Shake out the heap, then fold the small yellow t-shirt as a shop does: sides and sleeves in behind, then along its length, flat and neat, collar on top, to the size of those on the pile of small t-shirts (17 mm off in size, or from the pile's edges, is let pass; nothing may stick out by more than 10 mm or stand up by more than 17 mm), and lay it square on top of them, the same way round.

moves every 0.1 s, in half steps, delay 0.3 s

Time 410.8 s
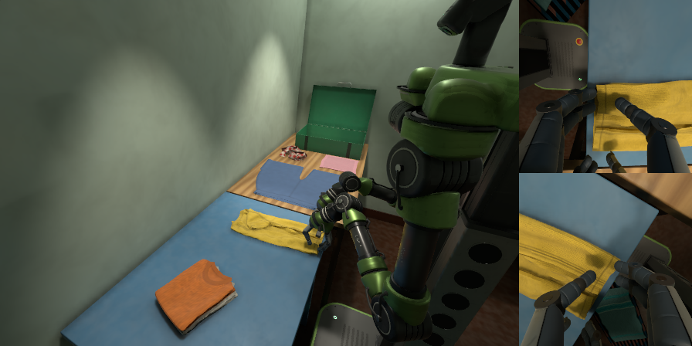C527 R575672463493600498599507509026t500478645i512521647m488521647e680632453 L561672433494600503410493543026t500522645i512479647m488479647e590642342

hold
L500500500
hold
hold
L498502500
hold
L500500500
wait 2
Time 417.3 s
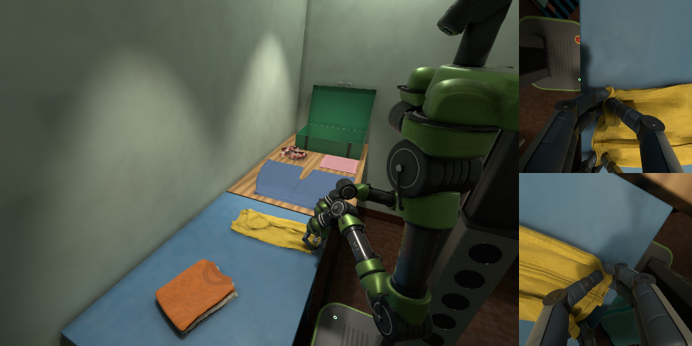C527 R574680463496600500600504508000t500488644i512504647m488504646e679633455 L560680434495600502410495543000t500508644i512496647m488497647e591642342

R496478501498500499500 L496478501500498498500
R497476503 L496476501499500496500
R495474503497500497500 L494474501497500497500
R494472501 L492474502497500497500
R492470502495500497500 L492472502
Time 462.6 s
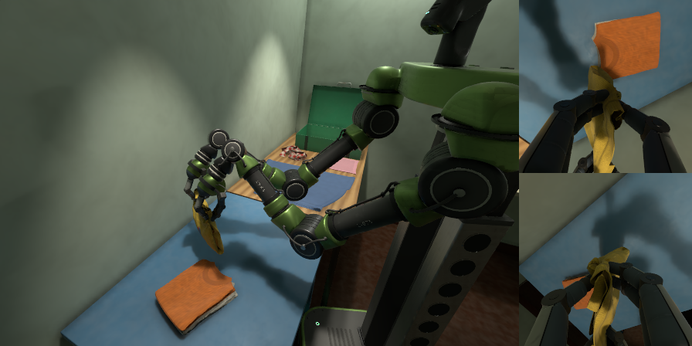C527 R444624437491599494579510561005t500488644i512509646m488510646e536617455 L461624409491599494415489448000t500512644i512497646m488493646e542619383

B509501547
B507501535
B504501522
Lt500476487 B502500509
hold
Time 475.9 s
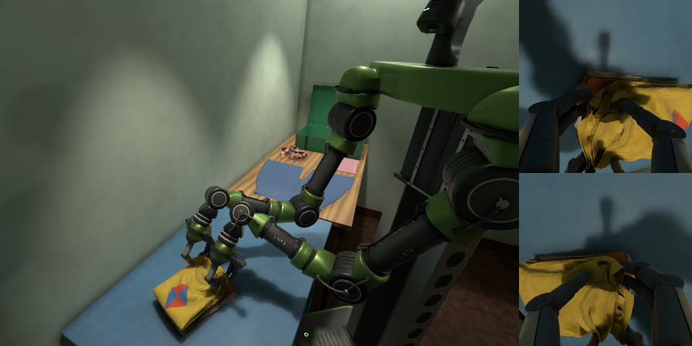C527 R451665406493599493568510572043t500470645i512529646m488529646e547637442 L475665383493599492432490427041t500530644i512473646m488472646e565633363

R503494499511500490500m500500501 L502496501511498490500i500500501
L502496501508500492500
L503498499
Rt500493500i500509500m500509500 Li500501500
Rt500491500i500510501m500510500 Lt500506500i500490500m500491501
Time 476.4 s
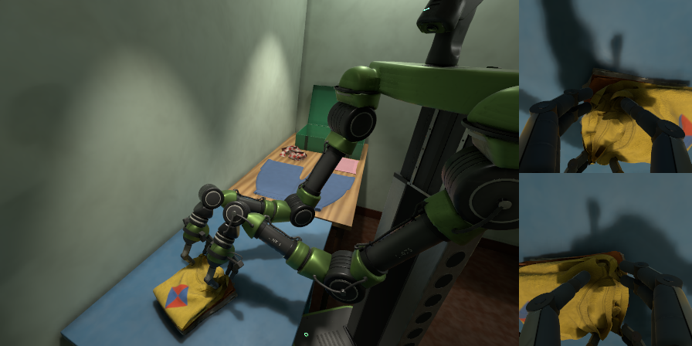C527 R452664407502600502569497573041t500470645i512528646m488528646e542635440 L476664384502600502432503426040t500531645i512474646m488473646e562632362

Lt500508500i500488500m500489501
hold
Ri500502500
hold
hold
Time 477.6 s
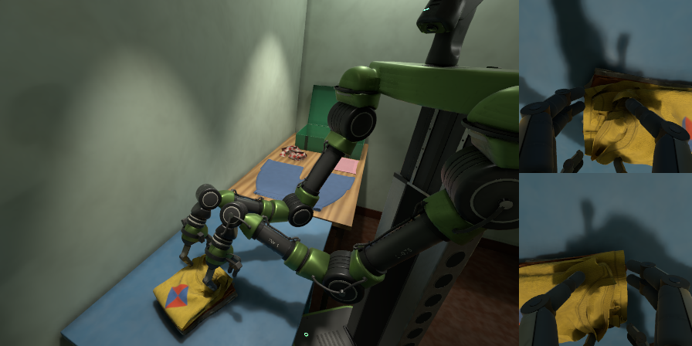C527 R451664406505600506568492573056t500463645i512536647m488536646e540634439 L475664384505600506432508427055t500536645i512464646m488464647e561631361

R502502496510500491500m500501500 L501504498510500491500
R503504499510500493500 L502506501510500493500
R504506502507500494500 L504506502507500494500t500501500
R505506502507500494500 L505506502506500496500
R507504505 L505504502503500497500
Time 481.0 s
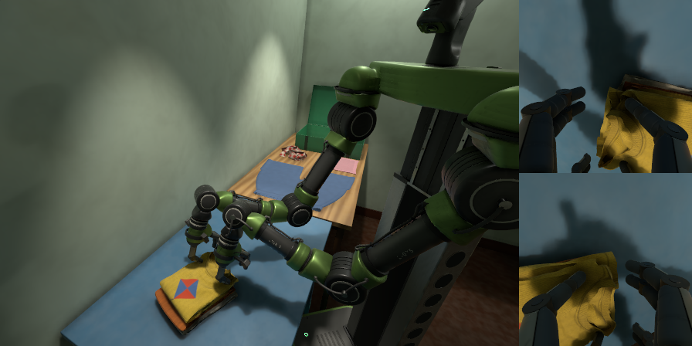C527 R457666413516597518566476571056t500464646i512536646m488536646e539634439 L485666392516597517434524429056t500537646i512464646m488464646e563632361

R508478508 L501476498497500503500
R507476505497500503500 L501474498496500505500
R505476504497500503500 L499476497
R504476502496500505500 L500476496497502503500
R502476501496500505500 L498478495497502503500
R503476499494500504500 L497478492494500504500
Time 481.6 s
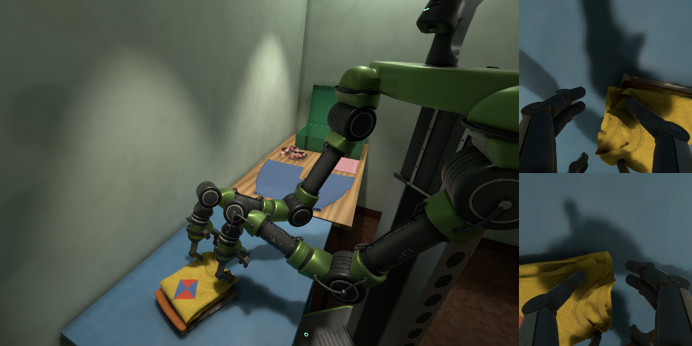C527 R458663414515598516566478571057t500463646i512536646m488536646e540634439 L484663392515598516434522428056t500537645i512464646m488464646e563632362

R499478497493500506500 L495478491493500506500
R496476494492500508500 L494476489492500508500
R490476489492500509500 L490476483492500509500
R483476484490500509500 L486476477489500510500
R477478479490500509500 L483478473489500510500
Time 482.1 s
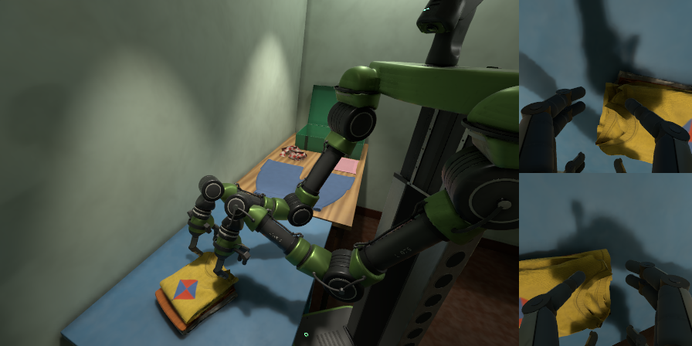C527 R458658414512598513567483572057t500463646i512536646m488536646e541634440 L483659391512598513433518428056t500537645i512464646m488464646e562631363

R471478476490500509500 L482478472489500510500
R472480475489500510500 L480482471490500509500
R474484475489500510500 L480484471490500509500
R476488476489500510500 L482488472490500509500
R477490477492500509500 L483490473492500509500
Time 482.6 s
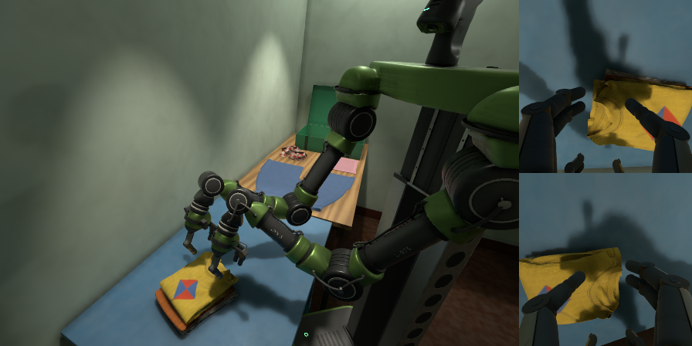C527 R454653411505600505568493573057t500463646i512536646m488536646e539634440 L480653386505600505432507427056t500537645i512464646m488464646e561631363

R477492477492500508500 L483492473492500509500
R477492477492500508500 L482494472492500509500
R477494477492500509500 L482494472492500509500
R478494475492500509500 L480494471492500508500
R478496475492500509500 L482496472492500508500
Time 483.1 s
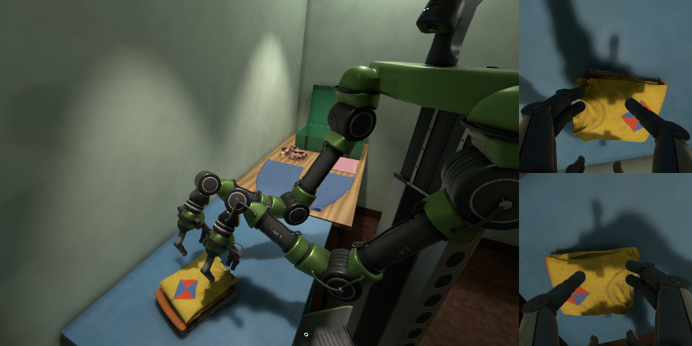C527 R447651405498600498568503573057t500463646i512536646m488536646e536632439 L475651380498600498432497427056t500537645i512464646m488464646e560631362

R477496477492500508500 L481496474492500508500
R485498485 L488498482493500506500
R493498490497500503500
hold
hold
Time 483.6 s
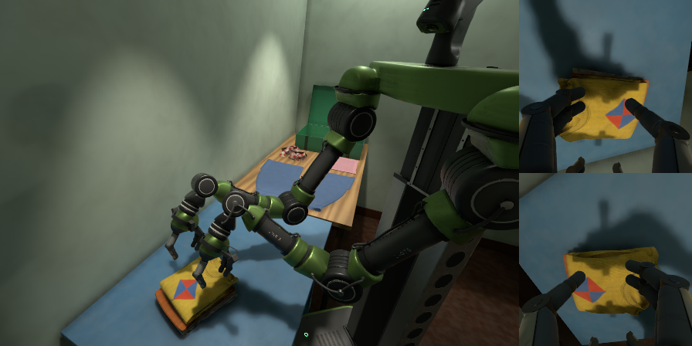C527 R442650400492599491567512573057t500463646i512536646m488536646e535631438 L470650374492599492432489427056t500537645i512464646m488464646e560631361

hold
R497506492503500499500 L493506495503500499500
R494514484503500497500 L483514488503500497500
R491518476504500495500 L476520485506500496500
R491520476504500495500 L476522485506500496500
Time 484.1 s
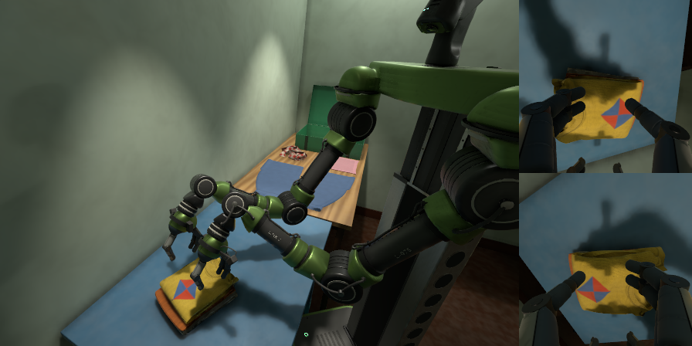C527 R441650399491599490567514573057t500463646i512536646m488536646e535631438 L469650373491599490432486428056t500537645i512464646m488464646e560631361

R490520478506500496500 L481522487506500496500
R491520481506502496500 L483522488504500495500
R493520482504502495500 L484520491504500495500
R496522485504500495500 L486522492504500495500
R498522486503500497500 L490522493505500498500
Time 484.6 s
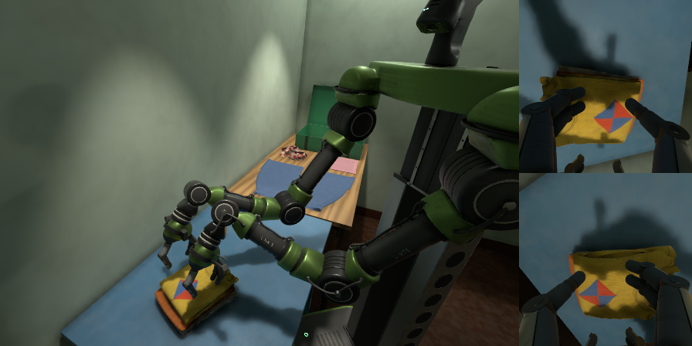C527 R438655394494600494568509573057t500463646i512536646m488536646e532629436 L464655370494600494432492427056t500537645i512464646m488464646e557629360

R499522488503500497500 L492522494505500498500
R499522488503500497500 L493522495
R498522490 L493522495503500497500
R499522493503500499500 L493524495
R499524493503500497500 L493522495503500497500
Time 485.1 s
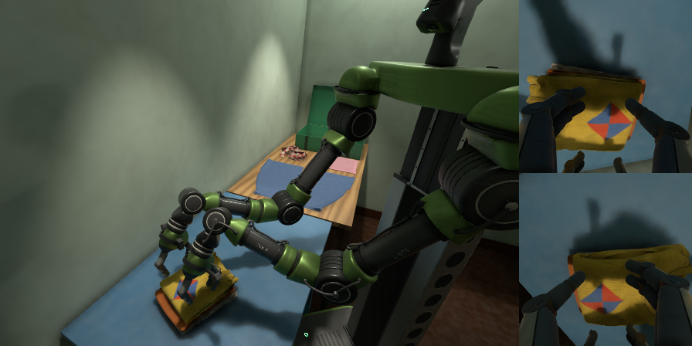C527 R437660391497600497568504573057t500463646i512536646m488536646e530627433 L461660368497600497432496427056t500537645i512464646m488464646e555628358

R501522494 L497524497
R501522494503500497500 L499520497503500497500
R502514496 L501516498
hold
hold
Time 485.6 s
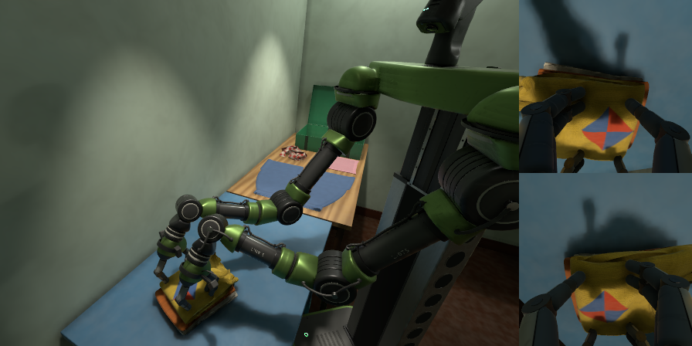C527 R436665390499600499568501573057t500463646i512536646m488536646e529626432 L459665368499600499432499427056t500537645i512464646m488464646e553627358

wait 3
R502500501 L502500501
R502502501 L502502501
R502504501 L502504501
R503506499m500500501
L503504499
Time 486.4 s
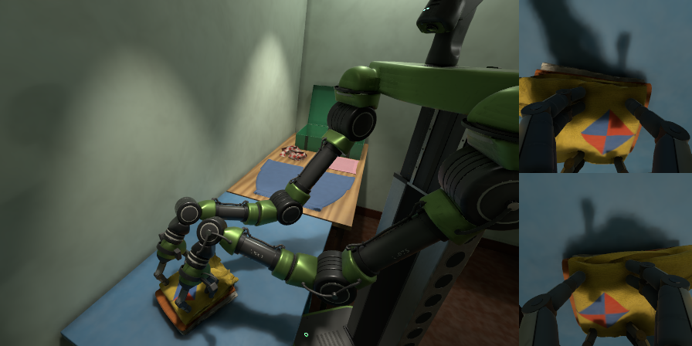C527 R436667390500600500568500573057t500463646i512536646m488536646e528626432 L459667368500600500432500427056t500537645i512464646m488464646e553627357

R503504499 L503504499
R502506501 L503506499
R502506501t500501499 L501506498
R502508501 L500506500
R503498499 L502498501t500501501
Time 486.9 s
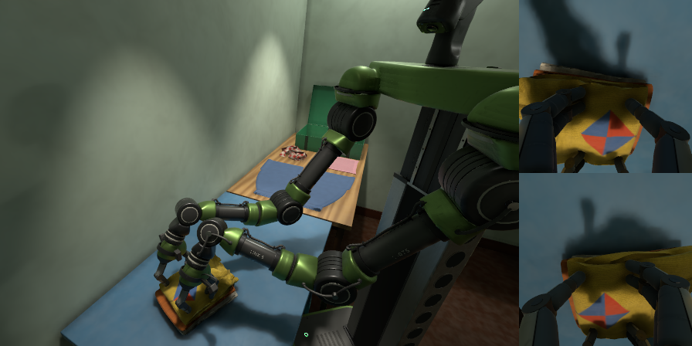C527 R436668390500600500568500573056t500463646i512536646m488536647e528626432 L459668368500600500432500427056t500537645i512464646m488464646e553628357

Lm500500501
L503498499
Rm500500499 Lm500499501
Rt500499501
Ri500500501
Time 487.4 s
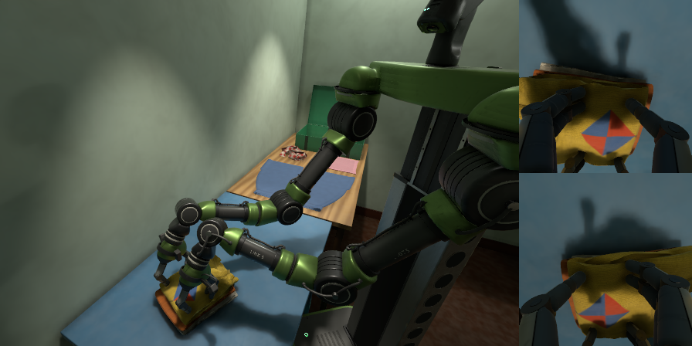C527 R436668390500600500568500573056t500463645i512536646m488536647e528626432 L459668368500600500432500427056t500537646i512464646m488464647e553627357

L501500498
R499500497 L499500497t500500499m500499500
R498500495 L498500495
R497500492m500500501 L497500492
R497500492 L497500492
R497500492 L497500492
R497500492i500499499 L497500492
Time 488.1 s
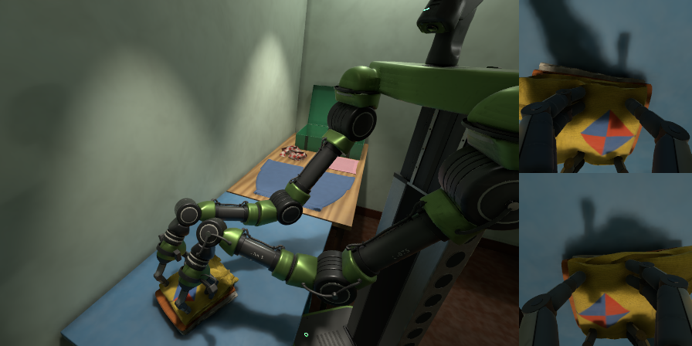C527 R436668389500600500568500573056t500463646i512536647m488536646e528626432 L459668367500600500432500427056t500537645i512464646m488463647e553627357

R497500492i500499499 L497500492
R497500492 L497500492m500502499
R497500492 L497500492t500501501
Rm500498500 L497500492m500502500
R500500496
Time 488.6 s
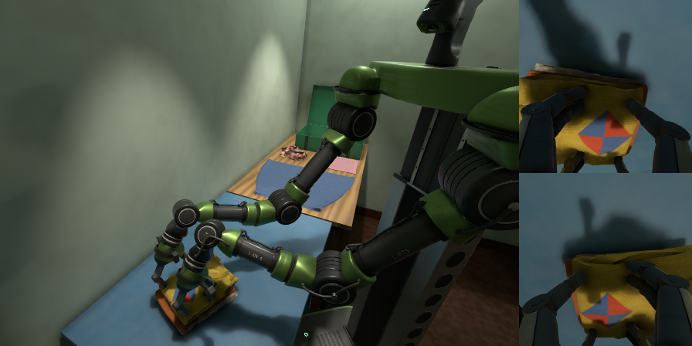C527 R435668388500600500568500573057t500463646i512536647m488537647e527625431 L458668366500600500432500427057t500537645i512464646m488463647e552627357

L501500498
R501500498t500500499m500497499 Lm500502500
hold
Ri500499500
Rm500498500
Rt500500501
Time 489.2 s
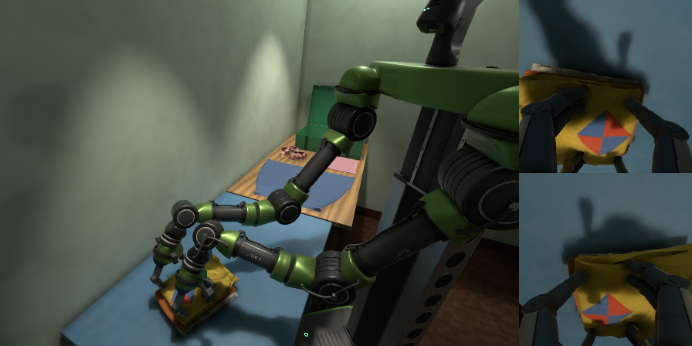C527 R434668387500600500568500573056t500463645i512536646m488536647e526624430 L457668365500600500432500427056t500537646i512464646m488464647e552627356

hold
hold
Lt500501499
hold
Rt500499500
Rm500499501
hold
Ri500498500 Lt500500501
Rm500499500
Rt500500499
Ri500499500
hold
hold
Rm500500499
Rt500500501
hold
hold
Ri500500501
Ri500500501
Ri500499500
Rt500499500i500500499m500499501
hold
Lt500501499
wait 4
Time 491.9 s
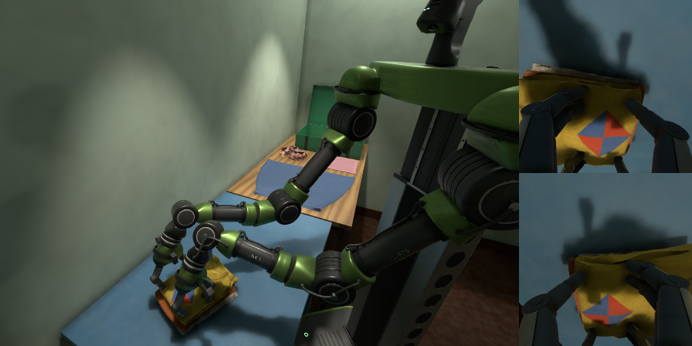C527 R434668387500600500568500573056t500463646i512536646m488536647e526624430 L457668365500600500432500427057t500537645i512464646m488464647e552627356

Lt500500501
hold
Ri500500501
hold
hold
Rt500500499
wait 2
Rm500499499
Rt500500501i500500499
R502500501 L503500499
R504502502 L504502500
R504502502 L504502502
R504502502 L504504502
R505502504m500500501 L505502502
R507502505 L507502505
R508502506i500500501m500501501 L508502506
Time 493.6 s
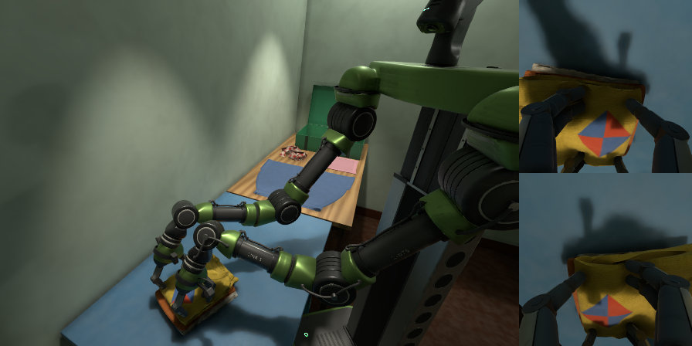C527 R434668387500600500568500573055t500463646i512536646m488535646e526624430 L458668365500600500432500427056t500537646i512464646m488464647e552627356

R508502506 L508502506
R509502508i500501501m500503501 L508500506m500499500
R509502508 L509500508
R509502508m500504501 L509500508t500499500m500497501
R509502508t500500499i500502500 L509502508i500500501m500496501
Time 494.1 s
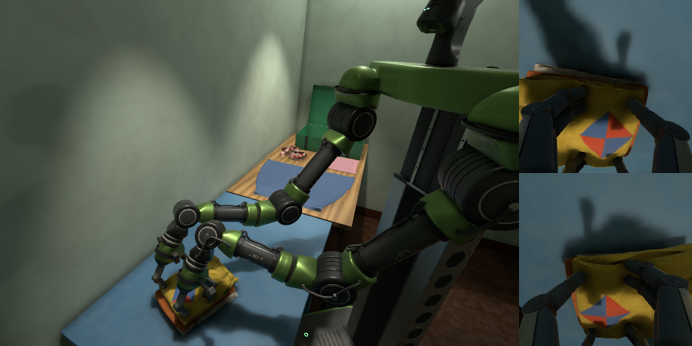C527 R435668388500600500568500573054t500463646i512535647m488534646e527625431 L458668366500600500432500427056t500538646i512464646m488467646e553627357

R509502508 L508500508m500495501
R509502508m500505500 L508500508
R509502508 L509500508t500498499m500495501
R509502508 L509502508m500495501
R509502508m500504501 L509502508m500494501
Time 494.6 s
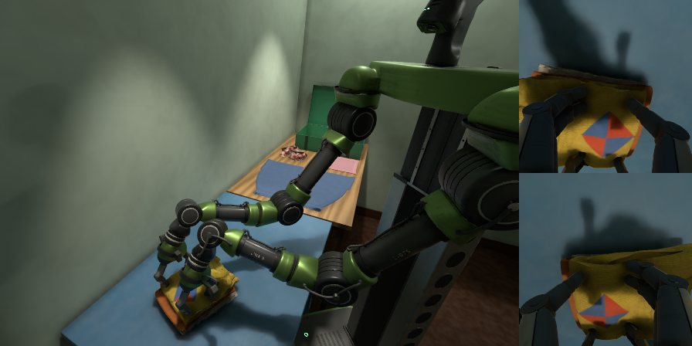C527 R436668389500600500568500573056t500462645i512536647m488534647e529626432 L460668367500600500432500427056t500538646i512464647m488467646e554628357

R510500507t500501501m500504501 L509502508i500499500
R510500507 L509500508
R510502507 Lm500494500
R507502505 L507502505i500499499
Lt500500501
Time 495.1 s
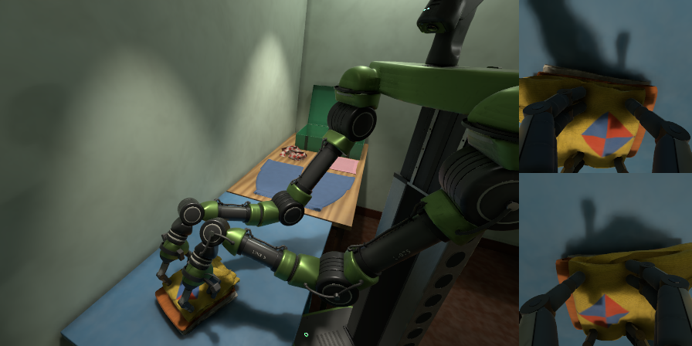C527 R438668391500600500568500573057t500462645i512536647m488537647e530627433 L461668369500600500432500427055t500536645i512464647m488465647e555628357

hold
Rm500502500 Lt500500501
hold
Li500500501m500496501
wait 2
R501502498 L501502498
R500502496 L498502495
R496500494t500502499m500502500 L496502494m500497501
R496500494 L495502491t500501499i500500499
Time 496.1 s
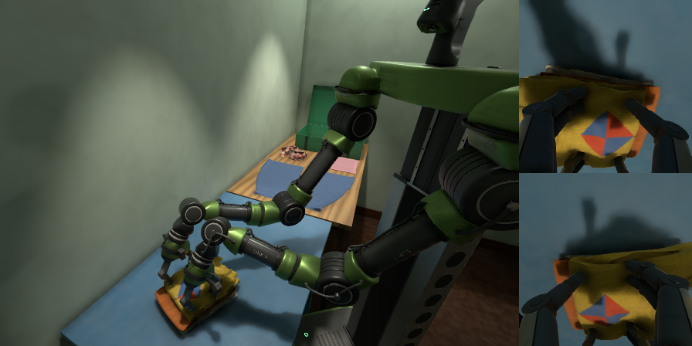C527 R438668391500600500568500573057t500463646i512536647m488537647e531628433 L462668369500600500432500427056t500537646i512464647m488463647e555629358

R495502491m500500501 L495502491m500499500
R495502491 L495502491
R493500490t500499500m500498500 L495502491m500502500
R495500491i500498500m500496500 L493500490t500496500i500503500
R493500490t500498501m500495500 L493500490t500491499i500507500m500508499
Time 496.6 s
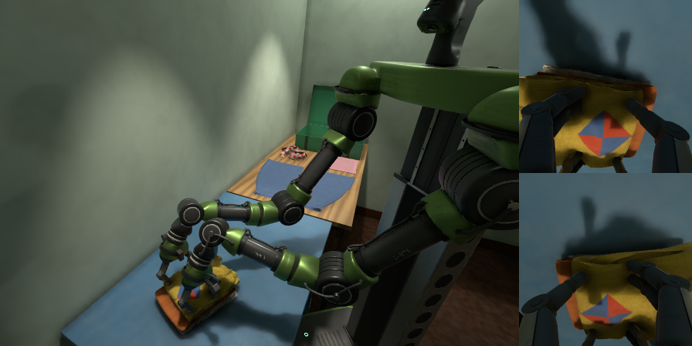C527 R437668390500600500568500573057t500465645i512538647m488539647e530627432 L461668368500600501432501427058t500536645i512464646m488459647e554628357

R493500490m500495500 L493500490t500486498i500511499m500512499
R493500490i500497499 L495502491i500510499m500512499
R495500491m500495499 L495500491t500494499
R497500492m500495499 L495500491t500498501
R495500491m500495499 L493500490t500500501
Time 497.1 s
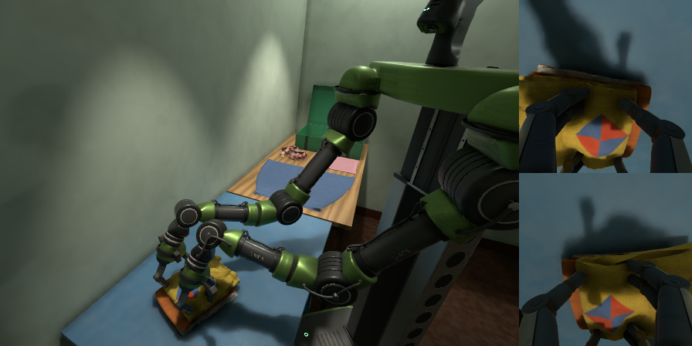C527 R436668388500600500568500573058t500463646i512537647m488538647e528626431 L459669366501600500432501427041t500526644i512471646m488465646e553628357

R495500491i500499500 L493500490t500501501i500501501
R493500490 L495500491m500503500
R495500491 L495500491i500500501
R495500491i500499501 L495500491t500501501m500502500
R495500491 L495500491
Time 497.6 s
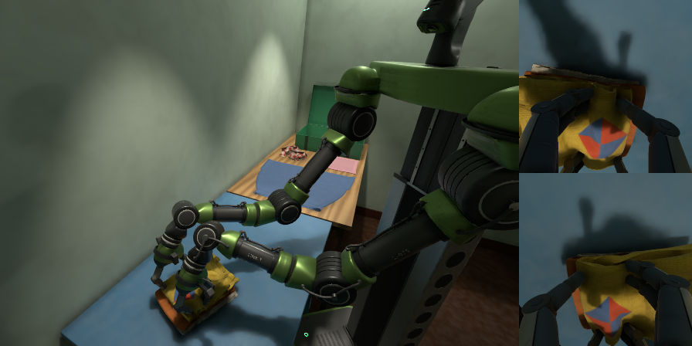C527 R434668387500600500568500573056t500463646i512535646m488535646e527624430 L457669365500600500432501427034t500523644i512476646m488469646e552627356

R495500491m500497501 L495500491t500501501
R495500491i500499500 L494500493
R495500491 L494500493
R495500491m500497500 L495500491
R495500491 L495500491
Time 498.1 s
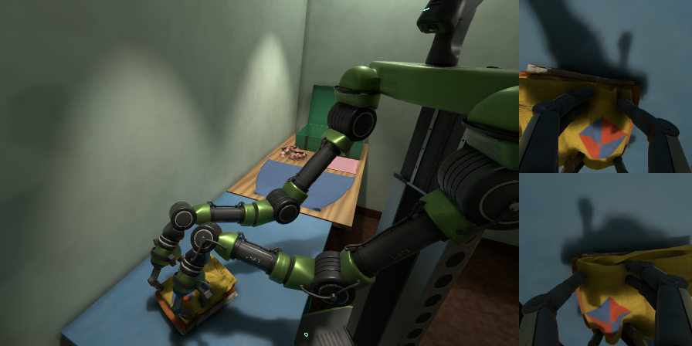C527 R433668385500600500568500573056t500463646i512536647m488536647e525623429 L456669363500600500432501427035t500524645i512475647m488469646e551626356

hold
hold
Ri500500499
hold
Rm500498499
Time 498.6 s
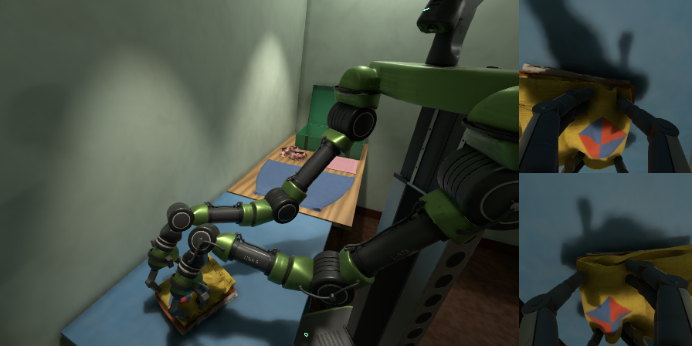C527 R432668384501600500568500573056t500463646i512536647m488536647e524622428 L455668362500600500432501427035t500524645i512475647m488469646e550626355

hold
Ri500500501
hold
hold
Ri500499500 Lt500501500
Rm500498500
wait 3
R499500497t500497500i500503500m500502501 L499500497
R498500495 L496500494t500503500i500497500m500500501
R496500494i500503500m500502501 L495500491t500510500i500491500m500496500
R496500494i500502500m500501500 L495500491t500514500i500487500m500493500
R496500494 L497500492t500513500i500489500m500494500
R498500495 L496500494t500510500m500496500
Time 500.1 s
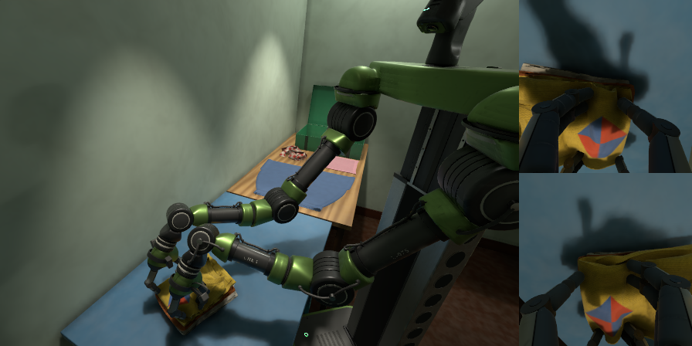C527 R431668383500600500568500573061t500461646i512538647m488538647e523621428 L454668361500600500432500427039t500526645i512474647m488467647e550626355

R498500495 L496500494t500504500m500497500
R496500494 L496500494
R496500494i500499500 L496500494t500499500
R496500494i500498500m500496500 L496500494m500501500
R496500494m500496499 L494500493
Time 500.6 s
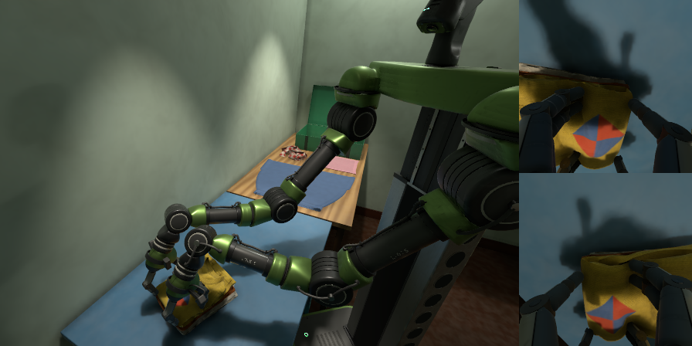C527 R430668382500600500568500573064t500460646i512541647m488541647e522620427 L453668360500600500432501427064t500541645i512462647m488459647e549625355

R496500494 L495500491t500497500i500503500m500503500
R496500494i500498500m500496499 L495500491t500493500i500506500m500506500
R496500494m500496500 L495500491t500490499i500508499m500509500
R496500494i500498500 L494500493t500493499
R496500494 L495500491i500505499
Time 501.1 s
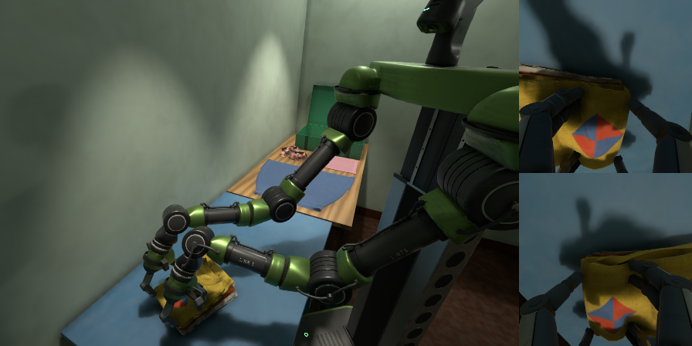C527 R429668381500600500568500573063t500460646i512540647m488540646e521619426 L452669358500600500432501427062t500539645i512462647m488458646e548624354

R496500494 L497502492t500498500i500503500m500506499
R498500495 L497502492t500499501m500505500
R498500495m500497500 L496502494t500500501
R498500495i500498499 L494500493
R496500494 L494502493
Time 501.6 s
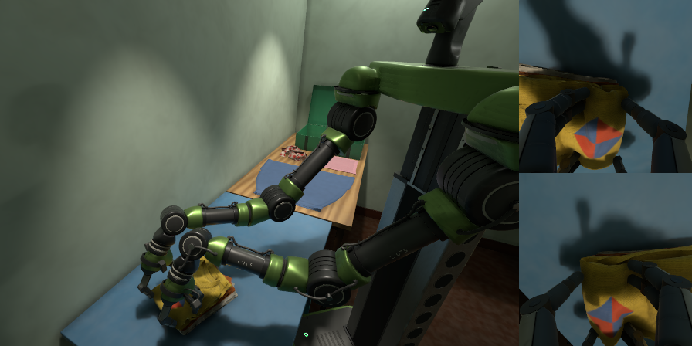C527 R428668380500600500568500573062t500460646i512539647m488539646e520618426 L451669357500600500432501427047t500531645i512470646m488464646e547624354

R496500494 L495502491
R498500495i500499500
Lt500501500
Rm500498501 Lm500504500
Ri500500501 Li500500501
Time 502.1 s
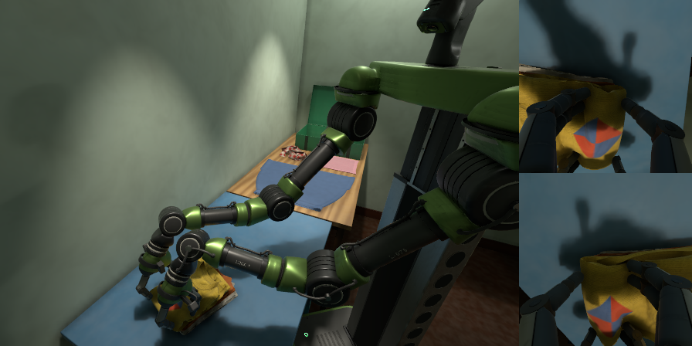C527 R427668379500600500568500573061t500460646i512538646m488539646e519617425 L449669355501600501432501427047t500531645i512471646m488463647e546623353

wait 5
Rm500498500
hold
hold
Ri500500499m500498499
hold
hold
R501490498t500496500i500505500m500502500 L502490501
R501478498t500493500i500509500m500506500 L502478501t500504500i500496500m500501500
R501468498i500509500m500507500 L502470501t500510500i500489500m500495500
R502466501i500504500m500506500 L502466501t500514500i500485500m500490500
R504468502m500503500 L502468501i500487500
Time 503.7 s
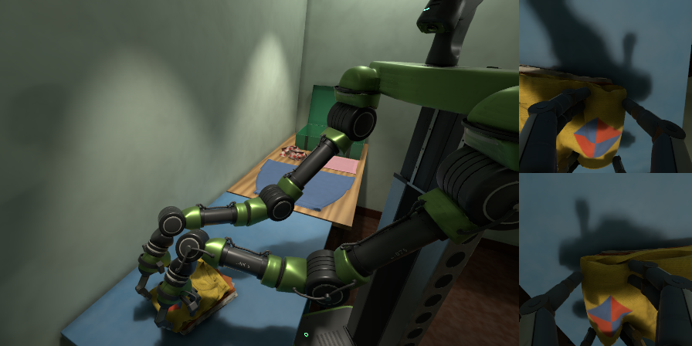C527 R427668378500600500568500573065t500458646i512541646m488540646e519616425 L449668355501600501432501427048t500532645i512470647m488464647e546623353

R504470502 L502468501499500502500m500494500
R507472505497500503500i500499500 L505472504498500505500
R509472508492500508500 L509472508497498512500
R517474516492500509500 L517474516495498515500t500501500
R521474522491500511500 L523472523495498517500
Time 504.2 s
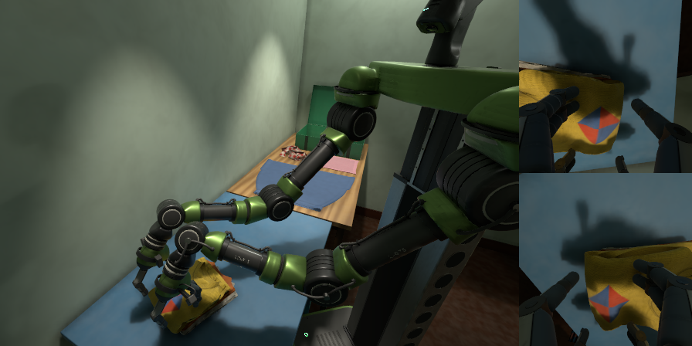C527 R427661378500600500568500573076t500453646i512547646m488546646e519616425 L449661355500600500432500427074t500546645i512455647m488455647e545622353

R527476527489500510500 L529476528495500515500
R530480531489500510500 L531478533495500515500
R531484533490500509500 L533484534495500515500
R531488533490500509500 L532488536495498515500
R531494533490500509500 L533494534495498517500
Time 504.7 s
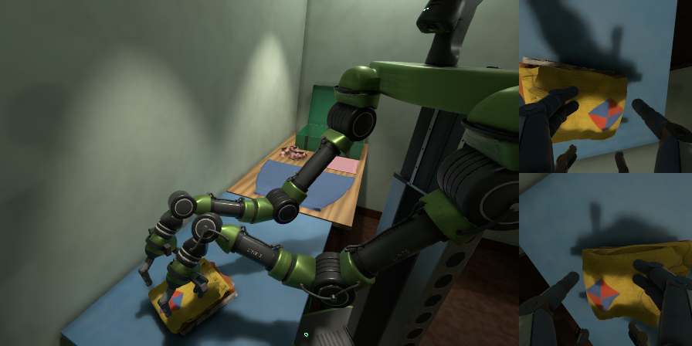C527 R430656382492599492568511572076t500453646i512546646m488546646e524622429 L453656360488599497433490427076t500547645i512454647m488454647e551626355

R533498534489500510500 L532496536495498517500
R534500537488500512500 L534500537493498516500
R536498538488500512500 L534500537493498516500
R540500539488500512500 L535500539493498516500
R541500542489500510500 L537502540494498519500
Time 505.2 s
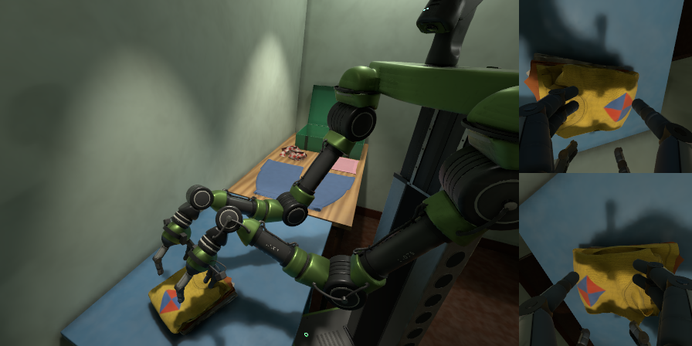C527 R437654390485598484567522571076t500453646i512546646m488546646e534630435 L459654367476597493436478427076t500547645i512454647m488454647e561632358

R542502544489500510500 L539502541494496519500
R540500544489500510500 L540502539495496517500
R530500531492500508500 L529500528
L515498515498500505500
L505500502
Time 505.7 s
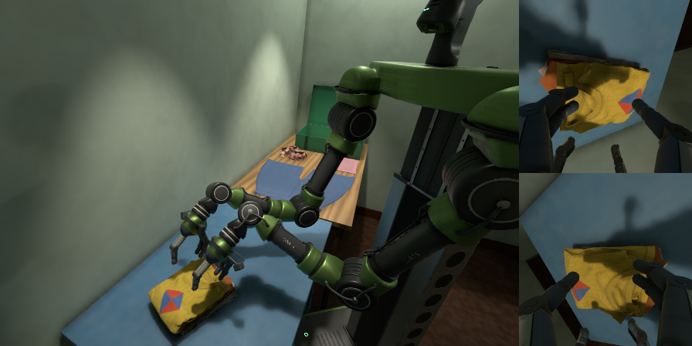C527 R445654399476594475564534569076t500453646i512546646m488546646e547638442 L467654376463592487441466427076t500547645i512454647m488454647e570636359

hold
hold
Rt500495500i500491501m500490501
Ri500486501m500486501
R503498499i500487502m500487502
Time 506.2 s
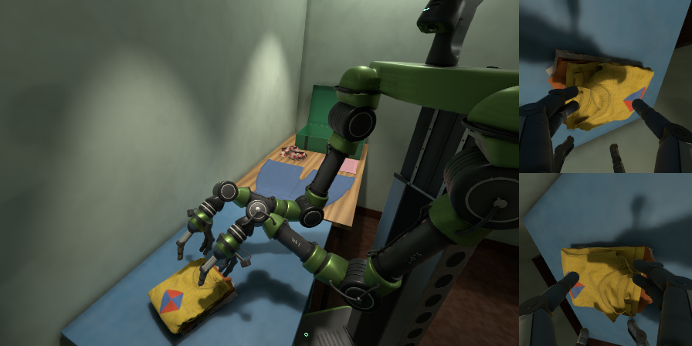C527 R448654402474593473563538568076t500453646i512546646m488546646e553640445 L469654379460590485443463427076t500547645i512454647m488454647e574637360

Ri500487501m500487501
Ri500487500m500487500
Ri500486499m500486499
Ri500486499m500486499
Ri500489499m500490499
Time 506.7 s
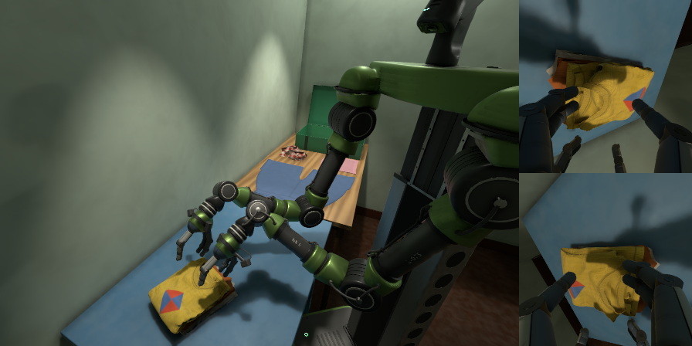C527 R448654402474593473563538568064t500449646i512530648m488530648e553640445 L469654379460590485443463427076t500547645i512454647m488454647e574637360

hold
hold
hold
R511504509497494503500 L498504499500508500500
R518510519494488504500 L494510499500516500500
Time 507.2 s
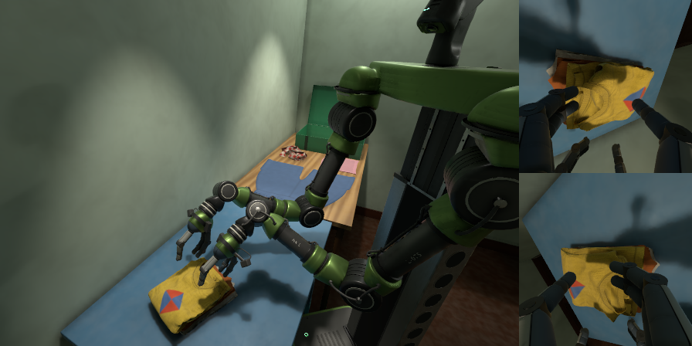C527 R448654402474593473563538568048t500449646i512513647m488514647e553640445 L469654379460590485443463427076t500547645i512454647m488454647e574637360

R523514528492484503500 L493512501501520498500
R524514526494482504500 L493512501500522500500
R520516524493482506500 L493512501500522500500
R518518519493482506500 L494514499502524501500
R512516512493482506500 L494512499502524501500
R509516508494484504500 L496510498500522500500
